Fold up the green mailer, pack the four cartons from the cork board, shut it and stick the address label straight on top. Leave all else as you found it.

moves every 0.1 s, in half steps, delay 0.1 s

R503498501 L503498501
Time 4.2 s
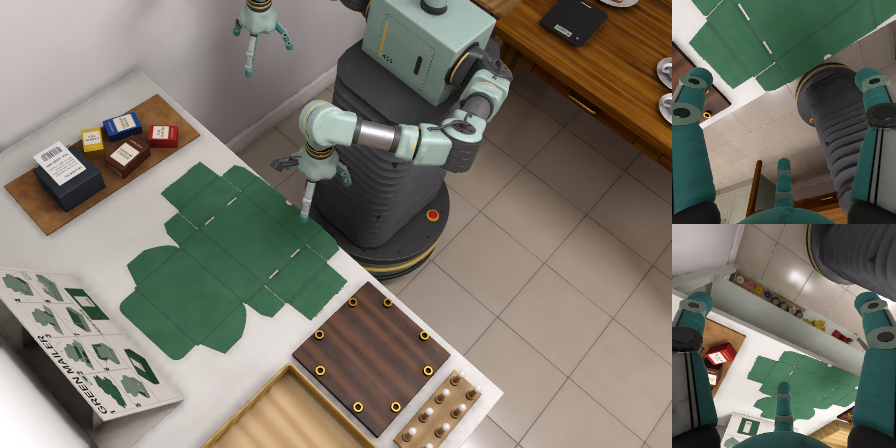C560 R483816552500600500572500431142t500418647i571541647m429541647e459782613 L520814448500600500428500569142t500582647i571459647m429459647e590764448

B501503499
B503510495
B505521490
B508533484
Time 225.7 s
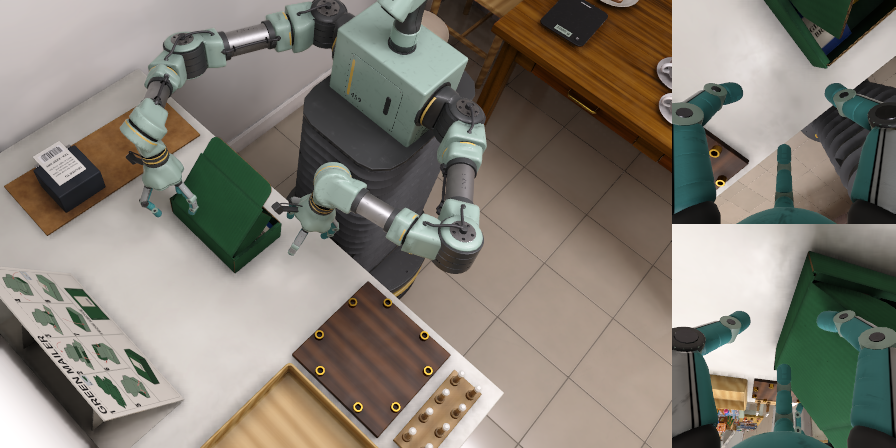C560 R440842448520597484584491553075t500454647i539523646m461523647e442798525 L517843435480598502447487584092t500554647i547473647m453473647e590782400

R522530437501468506500 L507532602472536496500
R522536448503472505500 L475530599476530496500
R517544461502478504500 L454526592480522496500
R514556478502486504500 L436520576487516495500
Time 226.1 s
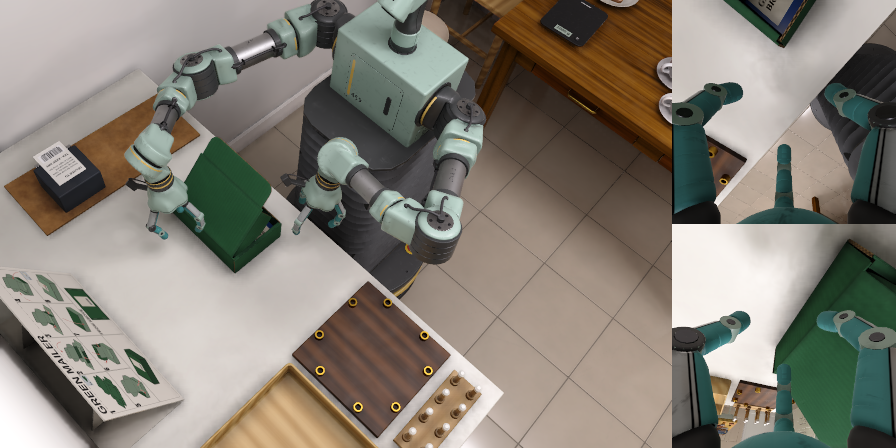C560 R444847437520597488574493567075t500454647i539523646m461523647e450800512 L520848450483598491464502593092t500554647i547473647m453473647e576779404

R511562491499492503500 L426520560491510495500
R509560500 L425524539494506496500
R509554505 L432532520497504497500
R508540507 L443542500
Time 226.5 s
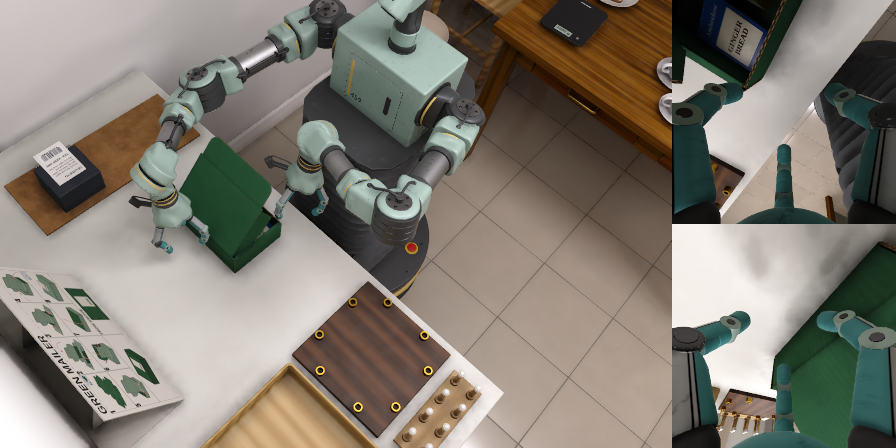C560 R445856434520598490569493572075t500454647i539523646m461523647e453806508 L510852460485598486471509595092t500554647i547473647m453473647e558778413

R510528507 L455548488
R507514506 L471538485
hold
hold
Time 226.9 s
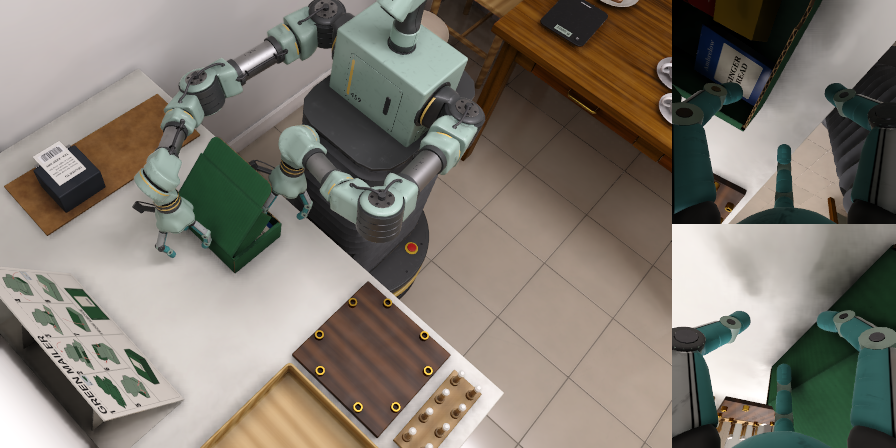C560 R446862435519598490569494572075t500454647i539523646m461523647e453810509 L501859459486598485472510595092t500554647i547473647m453473647e553783415

L500500500
hold
hold
L500510500
L499520498
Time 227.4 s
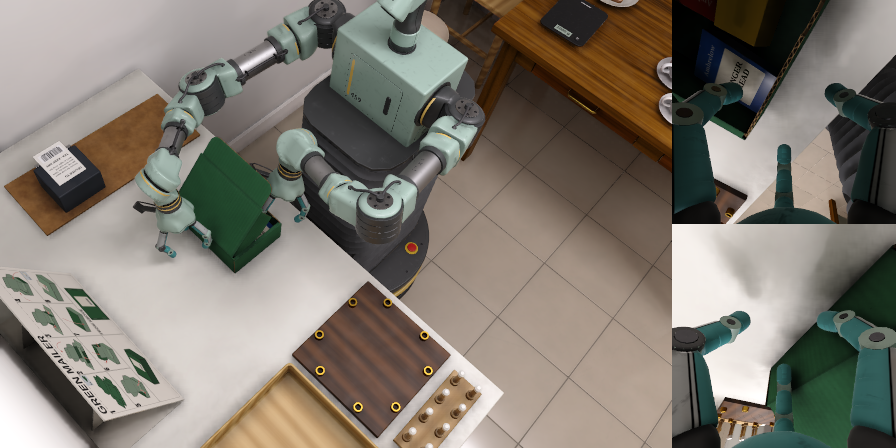C560 R446862435519598490569494572075t500454647i539523646m461523647e452810510 L500860459485598485472510595092t500554647i547473647m453473647e552784415

L498530496
L497532495
L498524496
L499514498
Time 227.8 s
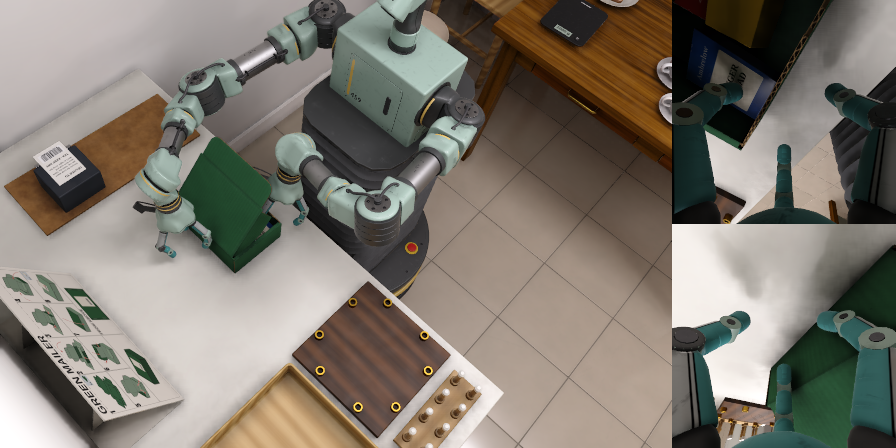C560 R446862435519598490569494572075t500454647i539523646m461523647e452810510 L500864458485598485472510595092t500554647i547473647m453473647e552787415

L497504499
L492504497
L486504493i499500500
L483502492
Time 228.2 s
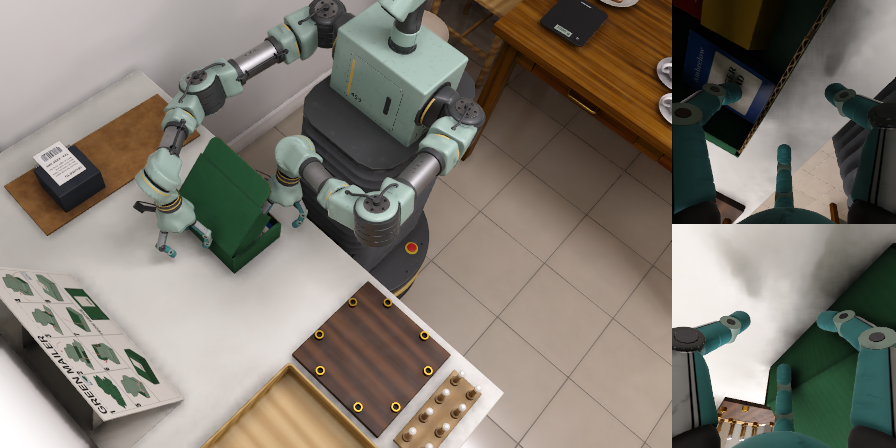C560 R446862435519598490569494572075t500454647i540522646m461523647e453810510 L499865458485598485472511595092t500554647i547473646m453473647e552788415

L481502493i500501500
L482502495
L482502495i501501501
L485502496
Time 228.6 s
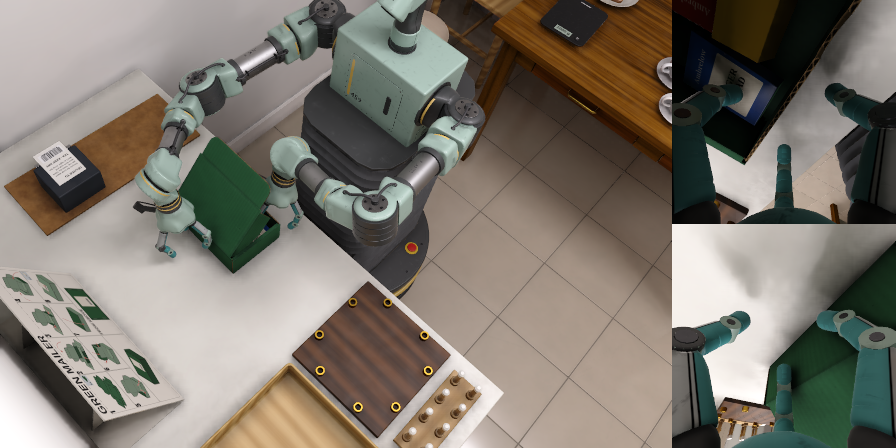C560 R446862435519598490569494572075t500454647i540522646m461523647e453810509 L496865456484598484472511595091t500554647i546472646m453473647e551788416

L489502496
Li501501501
Ri500501500
Li501502501
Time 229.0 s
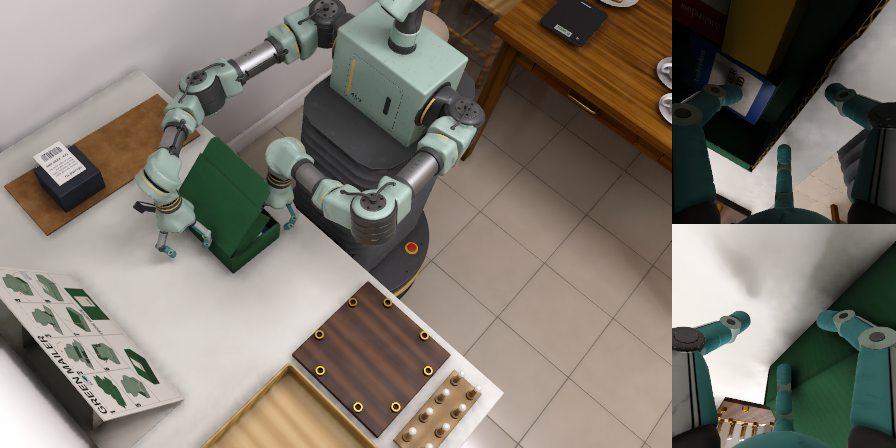C560 R446862435519598490569494572075t500454647i540522646m461523647e453810510 L494865455485598484472511595092t500554647i546472646m453473647e550788416

hold
Li501502501
L501500502
Ri500502500 L503486503501502497500
L508468507501504497500
Ri501502500 L524448518
L540432530i499499500
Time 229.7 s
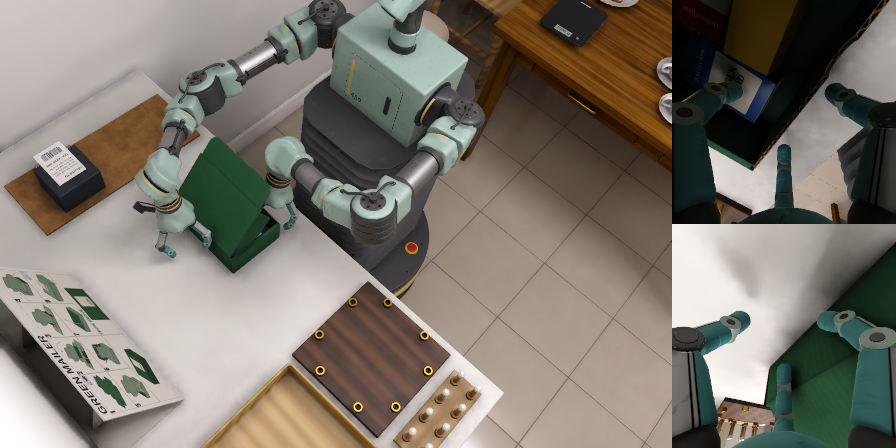C560 R446862435519598490569494572076t500454647i539523646m461523647e453810510 L494864456485598485472511595092t500554647i548474647m453473647e550787417

L554422541502498499500i499499499
Ri501500500 L562416549503494501500
R503498503 L562406553504488500500e513450505
L557398553506482499500
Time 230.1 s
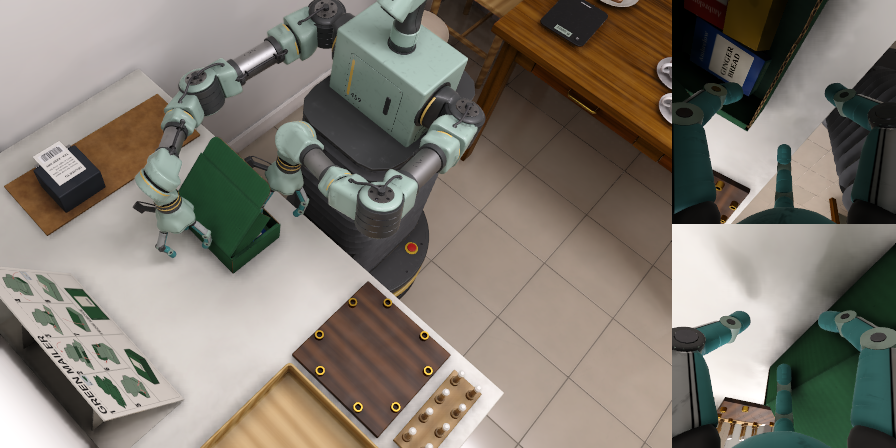C560 R446862435519598490569494572076t500454647i540524646m461523647e452810510 L501853461485598485472510596092t500554647i547473647m453473647e552779417

Ri500499500 L549390548508476498500
L538384540512470497500
L524382529514464496500
L511382515515460495500
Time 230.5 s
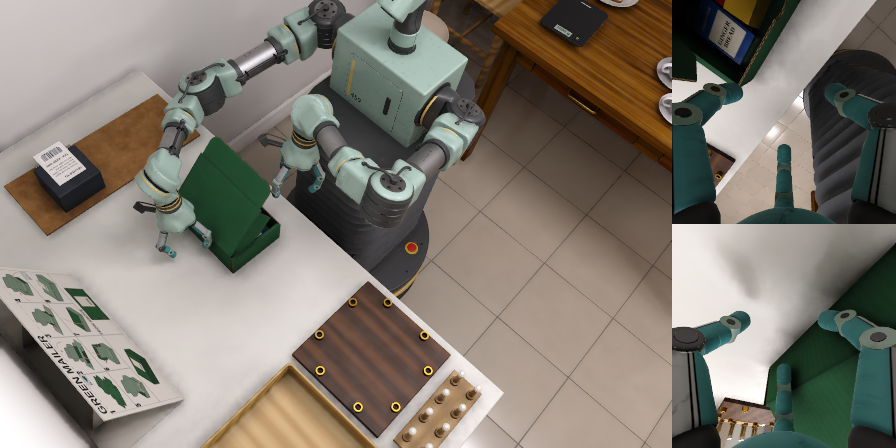C560 R446863435519598490569494572076t500454647i541523646m461523647e452810510 L508837468487598488462507592092t500554647i547473646m453473647e554770418

L497388503518456496500
L485396496520454495500
L473412488520452495500
L460430485517452494500
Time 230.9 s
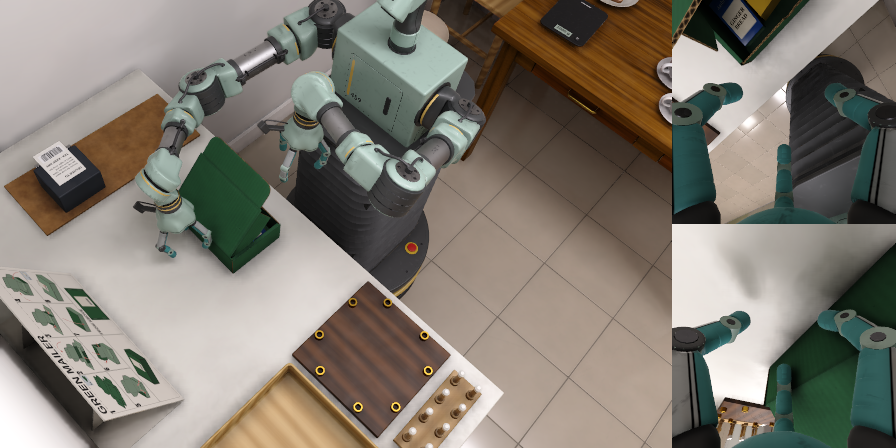C560 R446863435519598490569494572076t500454647i541523646m461523647e452810510 L509820470491599494442500582092t500554647i547473646m453473647e558762419

L449450480517454494500
L442464478516454492500
L436474476516452492500
L435478475516452492500
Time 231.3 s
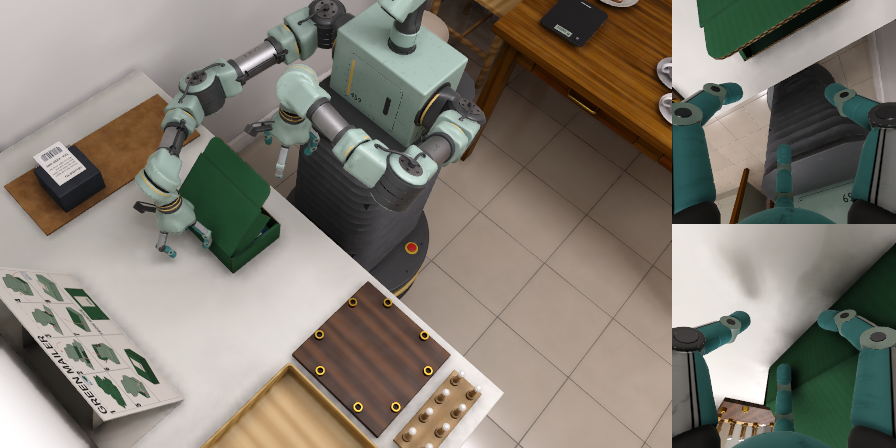C560 R446863435519598490569494572076t500454647i541523646m461523647e452810510 L502810467495600502423495564092t500554647i547473646m453473647e557759421

L434482471515452493500
L432486463515452493500
L429492451515452493500
L424500440516452492500
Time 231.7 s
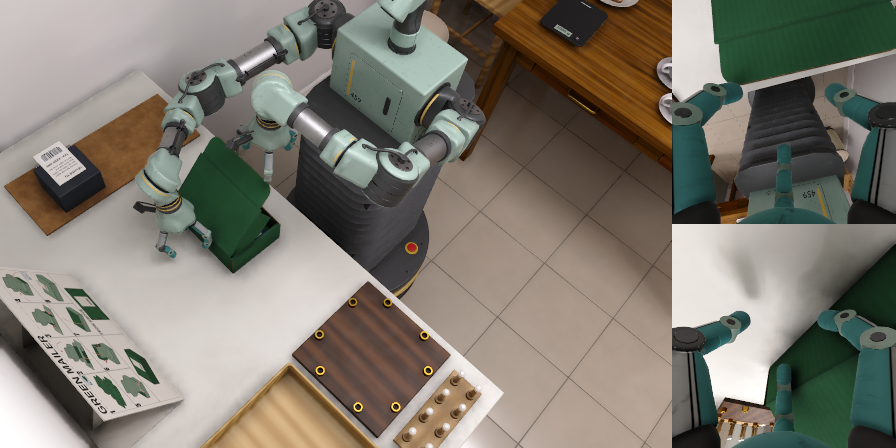C560 R446863435519598490569494572076t500454647i541523646m461523647e452810510 L491808463498599510409494542092t500554647i547473646m453473647e553760423

L424508431515454493500
L426518431515458493500
L440534442511466495500
L455552459507474497500
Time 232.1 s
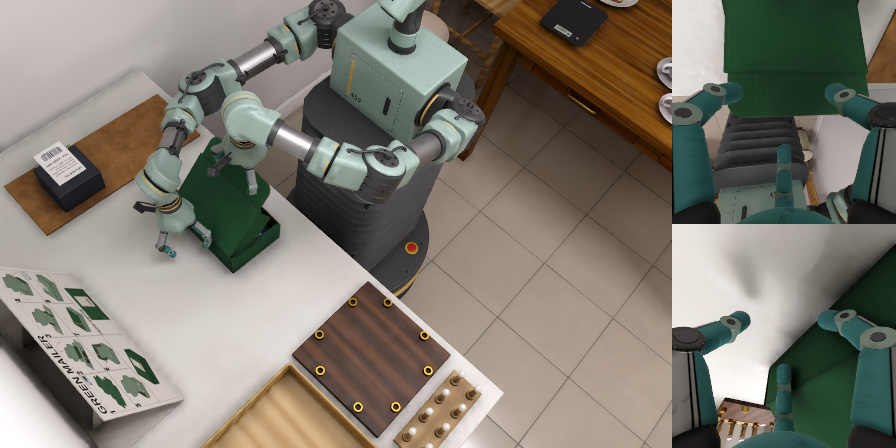C560 R446863435519598490569494572076t500454647i541523646m461523647e452810510 L479808453499598518402496517092t500554647i547473646m453473647e548763427

L482562484
L503566507502494499500e492556482
L521564526501500497500
L530564537498504496500
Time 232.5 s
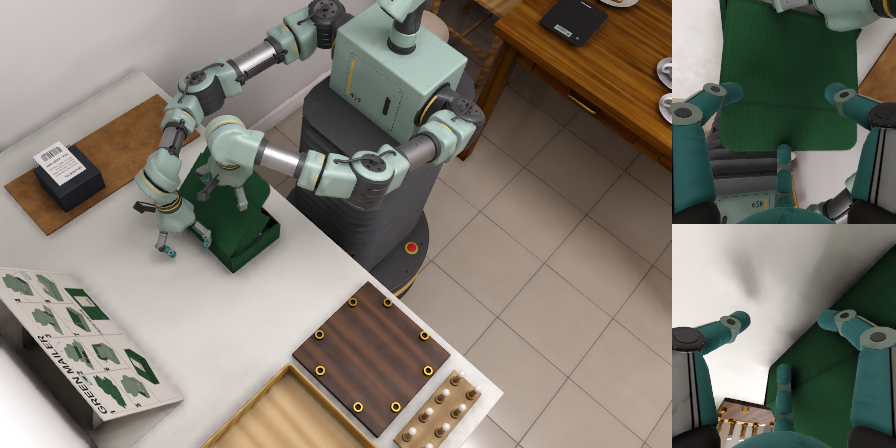C560 R446863435519598490569494572076t500454647i541523646m461523647e452810510 L474817449499598521400497506092t500554647i547473646m453473647e544770427

L533564542497506493500
L533566544494510492500m500499500
L529568544492512493500
L526568541489514494500
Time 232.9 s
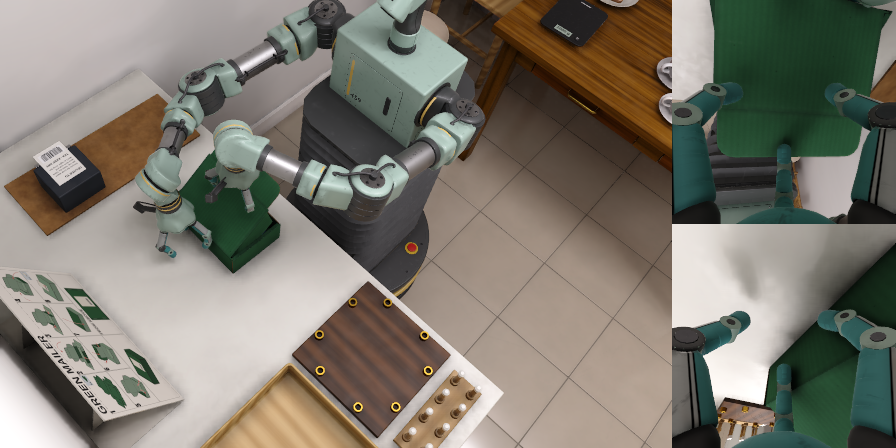C560 R446863435519598490569494572076t500454647i541523646m461523647e452810510 L478828455502598520400501509092t500554647i547473646m453473647e544776424

L520568539486514498500
L519566535483514501500
L515564533481514507500m499500500
L512560530479514512500
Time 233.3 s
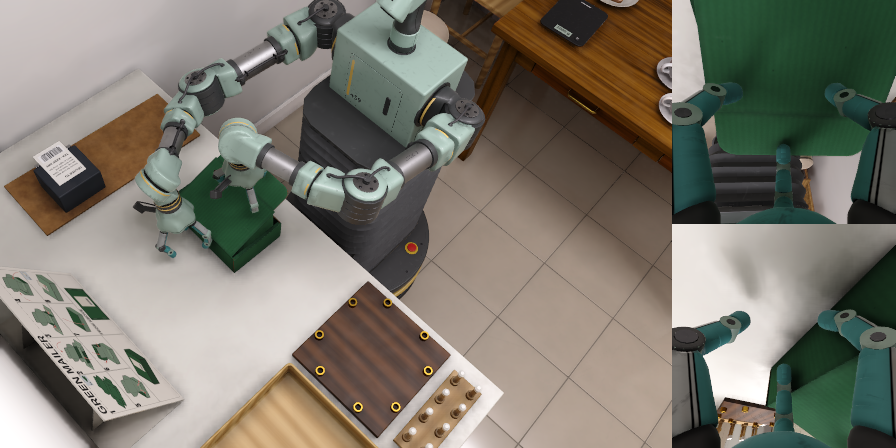C560 R446863435519598490569494572076t500454647i541523646m461523647e452810510 L481838460506599513401504516092t500554647i547473646m454472647e542781424

L510558526476514515500
L509554524477514517500
L507540519484510512500
Lm498501500
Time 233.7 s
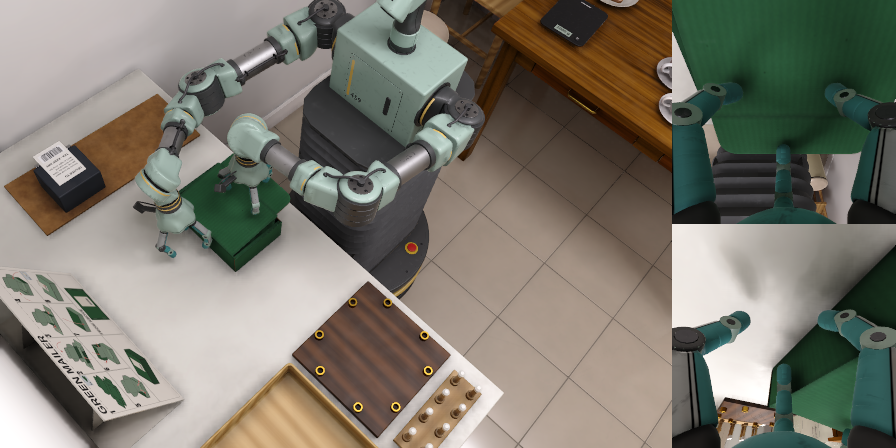C560 R446863435519598490569494572076t500454647i541523646m461523647e452810510 L483848464500600501403500523092t500554647i547473646m454473647e541784425

hold
L503500501
hold
hold
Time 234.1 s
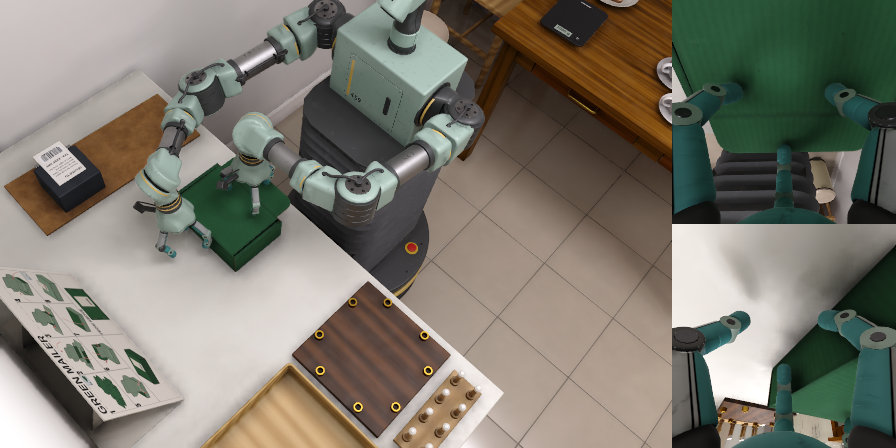C560 R446863435519598490569494572076t500454647i541523646m461523647e452810510 L483851466497600497403498526092t500554647i547473646m453473646e540785425

hold
hold
L504498498498500501500
hold
Lm500499500
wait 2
R504496505 L505504502489500509500m501499500
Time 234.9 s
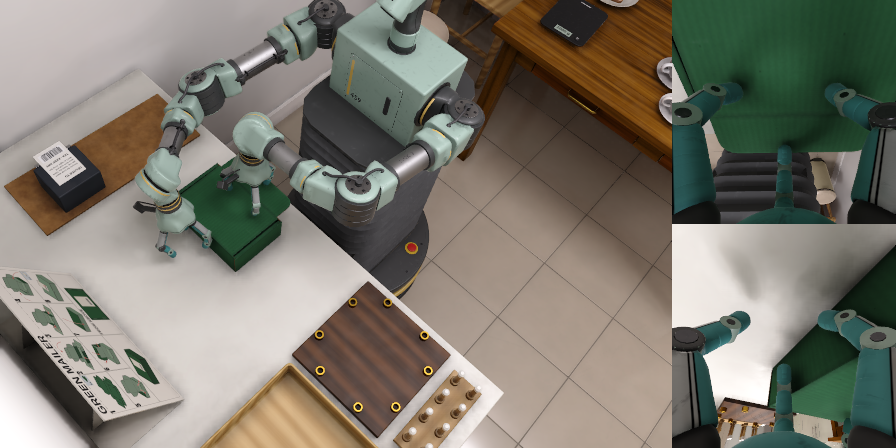C560 R446863435519598490569494572076t500454647i541523646m461523647e452810510 L483851465497600497403498526092t500554647i547473646m452473646e541785425

R506496508 L507508506481498520500
R507496510500498500500 L509512509471498529500
L508512512469496532500e493498508
L507514510467498533500
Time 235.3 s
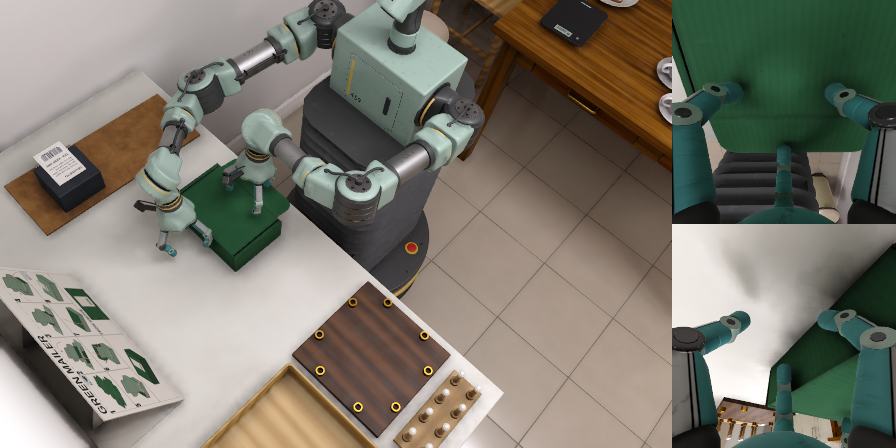C560 R447862436519598490569494572076t500454647i540523646m461523647e452810511 L483852466488598487404491525092t500554647i547473646m453473646e541784425

L506516508467498533500m500500501
Ri499502500 L503514505465500534500
L501512502467500533500
L500508500476500524500
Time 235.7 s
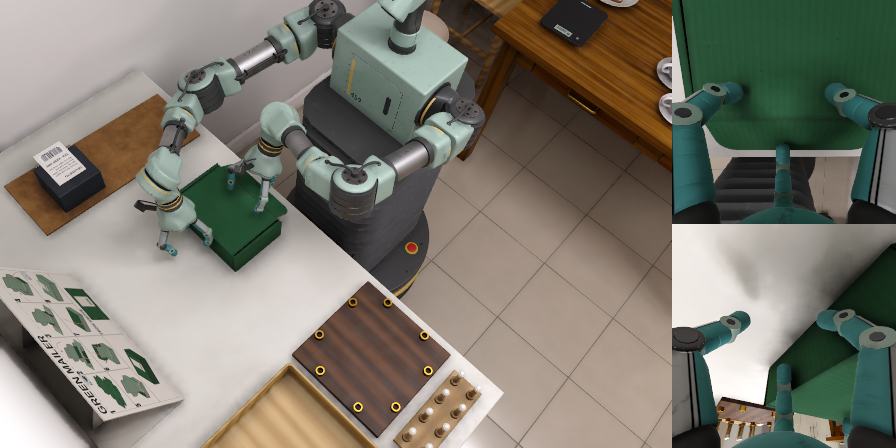C560 R447862436519598490568494573076t500454647i540522646m461523647e452810511 L483854466472591470406480527090t500554647i547473646m456473646e539783428

L500504500488500512500m497500501
L499490498509500491500m497501501
R504498500i500503500 L498474496530498471500
L498462496546498457500m498501501
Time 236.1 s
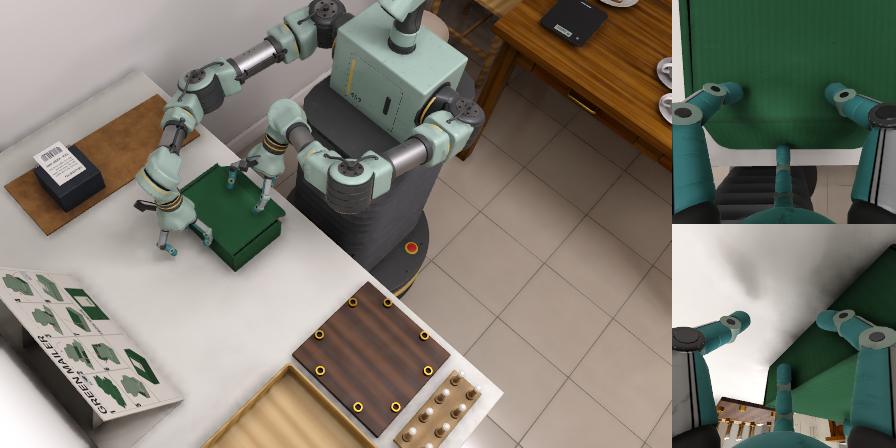C560 R447862437520598490568494573075t500454647i540522646m461523647e452810511 L483854466468588466407477528092t500554647i547473646m453472647e537781430

L500456500554500451500
L504456505557500447500m501502500
L508458507556500450500m501501500
L506468508542500463500
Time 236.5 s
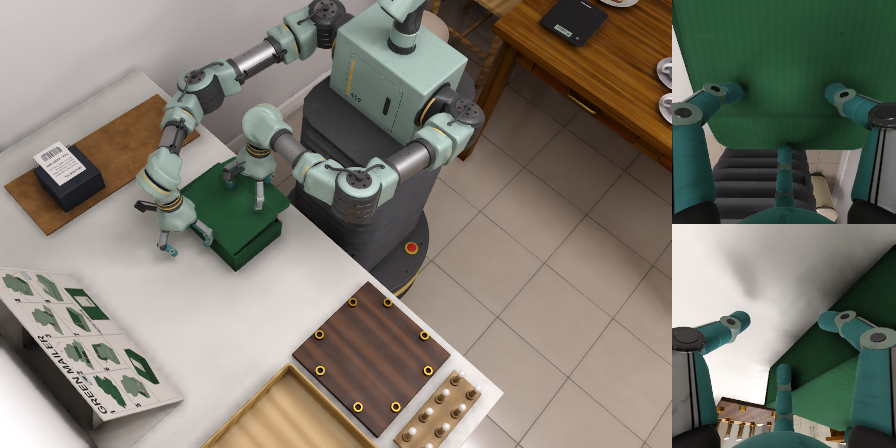C560 R447863436520598490568494573076t500454647i540524646m461523647e452810511 L484848467494599492403496524093t500554647i547473646m452473647e540782426

L505480506m501500499
Ri500499500
hold
hold
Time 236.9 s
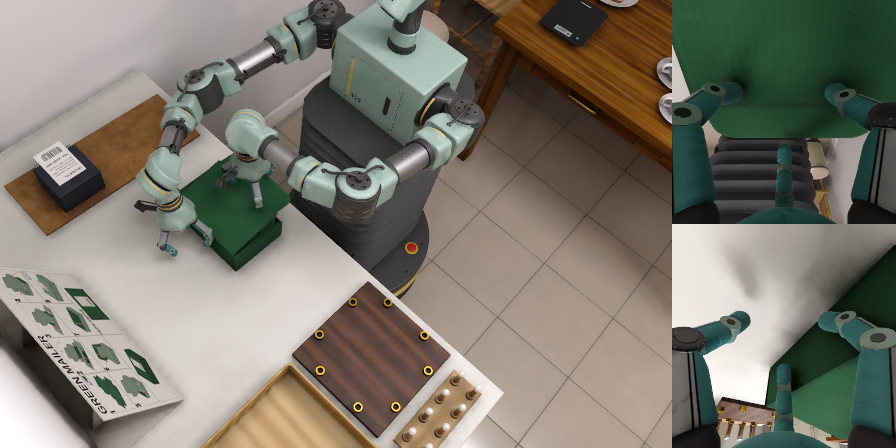C560 R447863436520598490568494573076t500454647i540524646m461523647e452810511 L485845468506600507403505524092t500554647i547473646m453474647e540783426

hold
hold
Li499499500
R504496500
hold
Li499500501
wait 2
L505500502493500508500
L506502504485500516500
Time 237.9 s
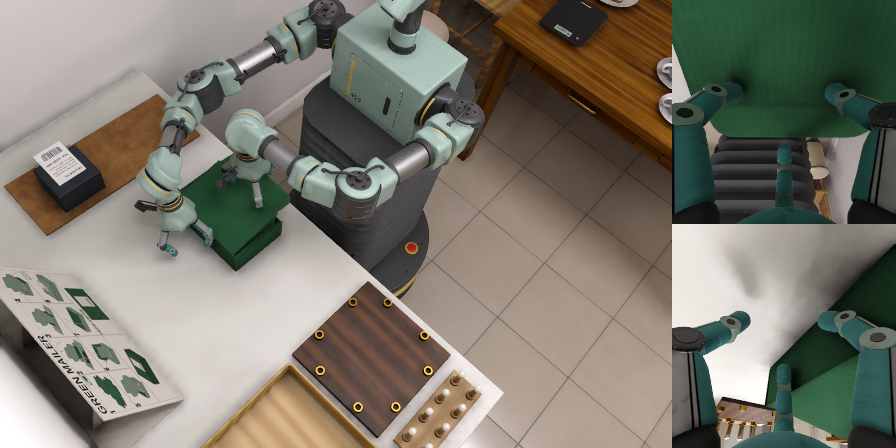C560 R447862436520598490569494573076t500454647i540523646m461523647e452810511 L485845468506600506403505524092t500554647i547473647m453474646e540783426

L510504507477502522500i499500500
L510506507476502524500
L510506507474500525500e502496499
L507506506475500527500i500499499
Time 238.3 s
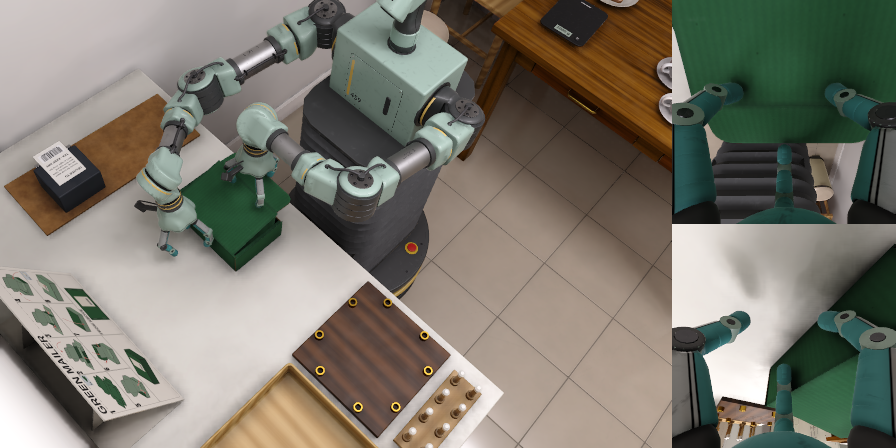C560 R447862436520598490568494573076t500454647i540523646m461523647e452810511 L485846468496600495403497525092t500554647i546473647m453474646e541781426

L507506506475500527500
L506506504475500527500i501500500
L506508504474500525500m501500500
L503508503472500526500
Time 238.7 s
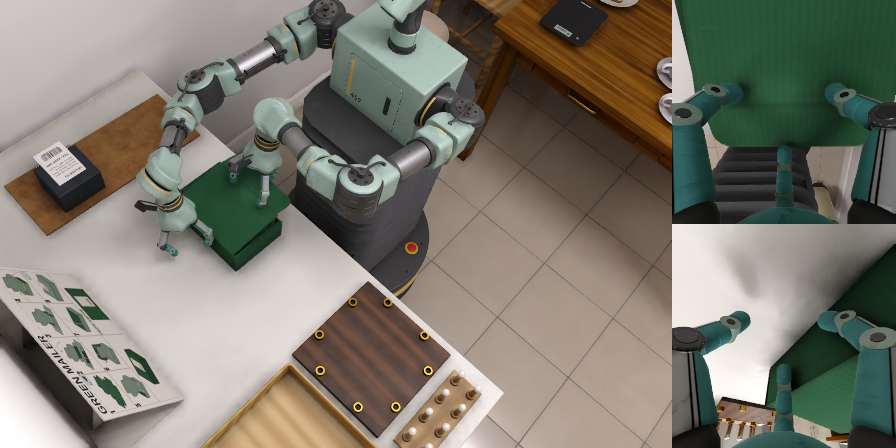C560 R447862436520598490568494573076t500454647i540523646m461523647e452810511 L486848469482597482404487525092t500554647i547473647m452473646e541780426

L503508503472500526500m502500501
L503508501472500526500
L502508499474500525500
L498506496474500525500
